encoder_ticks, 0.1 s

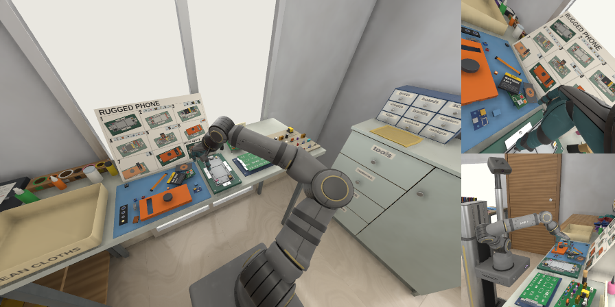R joints 81 57 115 107 -59 64 14, 470 17 932, 0 0 -100, 91 42 0, 48, tips 12 -2 105, 13 81 106, 5 36 62. Torso joints 368. Base. Camera 16 119 1351, 69 -35 -63, -46 -89 0
2968,2694,3355,3269,1376,2775,2209,48,12,-2,105,13,81,106,5,36,62,368,0,0,2048

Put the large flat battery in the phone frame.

2960,2692,3352,3264,1378,2777,2205,49,13,-3,105,13,82,106,5,36,62,368,0,0,2048
